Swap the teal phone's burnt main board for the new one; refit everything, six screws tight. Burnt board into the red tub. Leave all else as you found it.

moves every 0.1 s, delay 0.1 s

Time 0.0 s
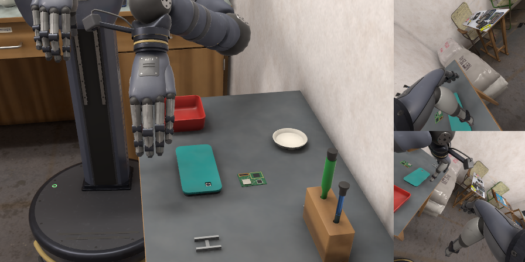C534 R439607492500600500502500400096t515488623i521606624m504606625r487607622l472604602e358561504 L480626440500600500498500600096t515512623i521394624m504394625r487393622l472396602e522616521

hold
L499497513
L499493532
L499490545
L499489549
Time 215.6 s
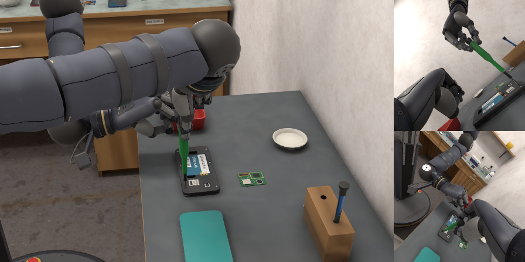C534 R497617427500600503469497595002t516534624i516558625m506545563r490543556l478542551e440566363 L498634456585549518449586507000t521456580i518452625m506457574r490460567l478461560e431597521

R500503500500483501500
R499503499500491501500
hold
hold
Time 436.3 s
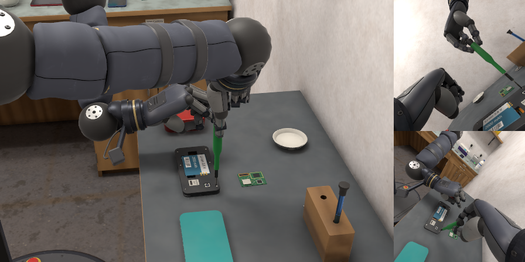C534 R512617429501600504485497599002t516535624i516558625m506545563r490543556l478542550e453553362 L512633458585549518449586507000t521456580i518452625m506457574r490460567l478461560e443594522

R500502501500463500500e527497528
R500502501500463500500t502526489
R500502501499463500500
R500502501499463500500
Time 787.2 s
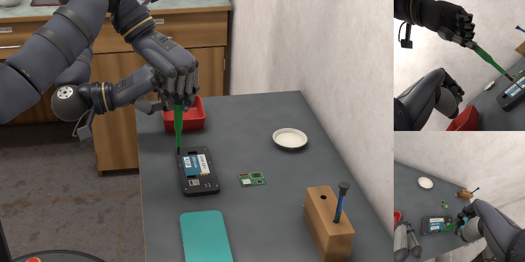C534 R495616445502600490590494456002t514534624i519558625m506545563r490543556l478542550e420597404 L496632474585549518449586507000t521456580i518452625m506457574r490460567l478461560e435597540

hold
hold
hold
Rt506519493
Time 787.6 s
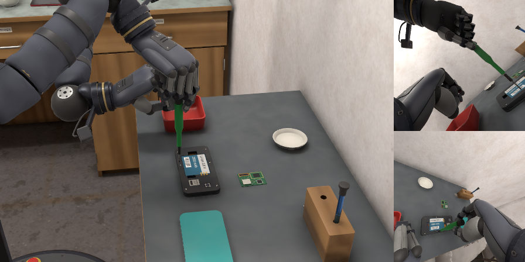C534 R495616445502600490590494456002t515534624i519559625m506545563r490543556l478542550e420597404 L496632474585549518449586507000t521456580i518452625m506457574r490460567l478461560e435597540

hold
hold
hold
hold
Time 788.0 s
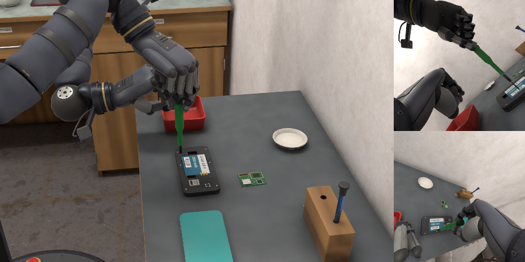C534 R495616445502600490590494456003t517534624i519559625m506545563r490543556l478542550e420597404 L496632474585549518449586507000t521456580i518452625m506457574r490460567l478461560e435597540

R500500500
hold
hold
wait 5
Rt505519493i500481492
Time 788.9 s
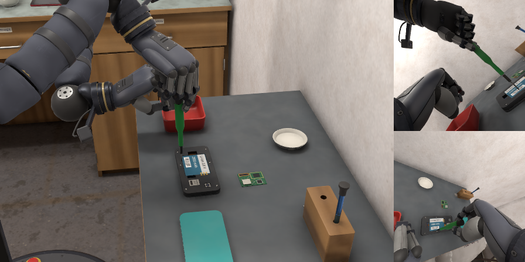C534 R495616445502600490590494456003t517534624i519559625m506545563r490543556l478542550e420597404 L496632474585549518449586507000t521456580i518452625m506457574r490460567l478461560e435597540

hold
hold
hold
Rt500519493i502482493
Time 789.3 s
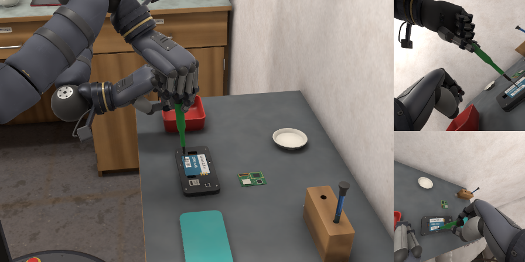C534 R495616445502600490590494456003t521534624i517558625m506545563r490543556l478542550e420597404 L496632474585549518449586507000t521456580i518452625m506457574r490460567l478461560e435597540

hold
hold
hold
Rt498519494
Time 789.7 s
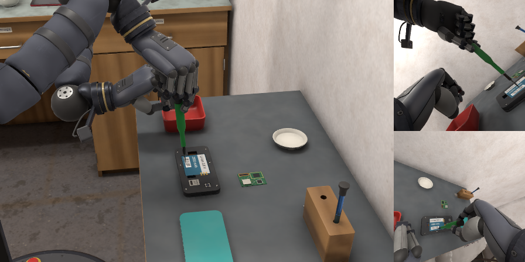C534 R495616445502600490590494456002t521534624i516558625m506545563r490543556l478542550e420597404 L496632474585549518449586507000t521456580i518452625m506457574r490460567l478461560e435597540

hold
hold
hold
hold
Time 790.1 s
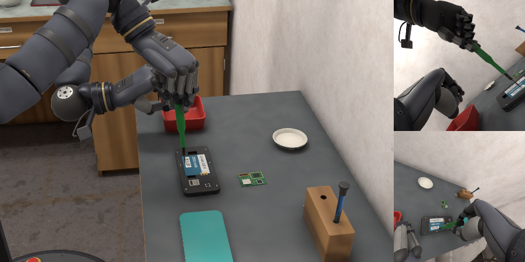C534 R495616445502600490590494456002t520535625i516559625m506545563r490543556l478542550e420597404 L496632474585549518449586507000t521456580i518452625m506457574r490460567l478461560e435597540

Rt498518493i503481492
hold
hold
hold
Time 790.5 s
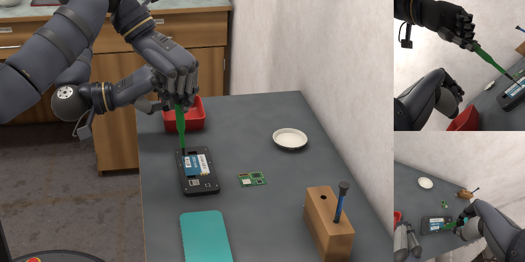C534 R495616445502600490590494456002t519534624i516559625m506545563r490543556l478542550e420597404 L496632474585549518449586507000t521456580i518452625m506457574r490460567l478461560e435597540

hold
hold
hold
hold
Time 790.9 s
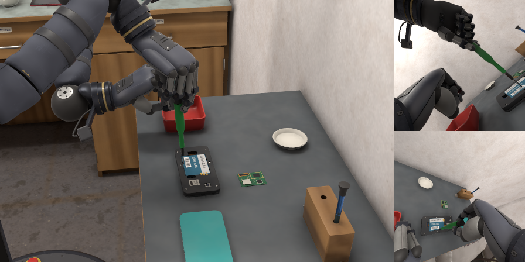C534 R495616445502600490590494456003t518534624i516559625m506545563r490543556l478542550e420597404 L496632474585549518449586507000t521456580i518452625m506457574r490460567l478461560e435597540

hold
hold
Rt499519493
hold
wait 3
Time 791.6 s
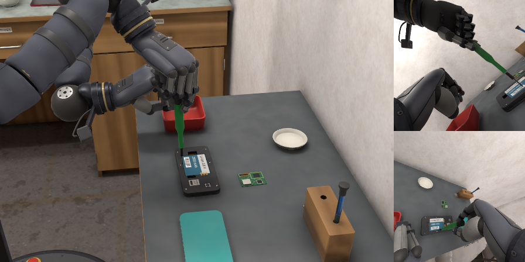C534 R495616445502600490590494456003t516534624i516559625m506545563r490543556l478542550e420597404 L496632474585549518449586507000t521456580i518452625m506457574r490460567l478461560e435597540

hold
hold
hold
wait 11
R501500500501500501500
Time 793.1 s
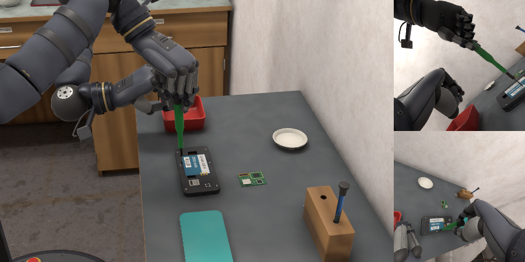C534 R495616445502600490590494456003t516534624i516559625m506545563r490543556l478542550e420597404 L496632474585549518449586507000t521456580i518452625m506457574r490460567l478461560e435597540

R502500500502500503500
R501500499
hold
hold
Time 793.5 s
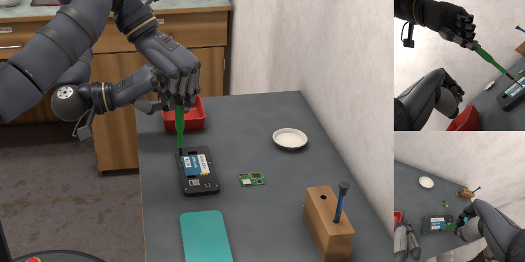C534 R495616445499600492590497456003t516534624i516559625m506545563r490543556l478542550e421597405 L496632474585549518449586507000t521456580i518452625m506457574r490460567l478461560e435597540

R500500500
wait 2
R500500501
R499501501
hold
R499502500
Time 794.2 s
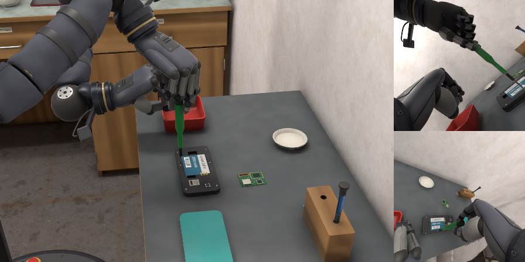C534 R495617445500600492590497456003t516534624i516559625m506545563r490543556l478542550e420597405 L496632474585549518449586507000t521456580i518452625m506457574r490460567l478461560e435597540

R500502500
R500502500
hold
hold
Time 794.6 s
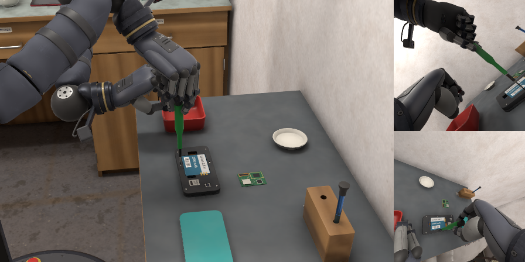C534 R495617445500600492590497456003t515534624i516559625m506545563r490543556l478542550e420597405 L495632474585549518449586507000t521456580i518452625m506457574r490460567l478461560e435597540

R500499500
R500497500
R500498500
R500500500
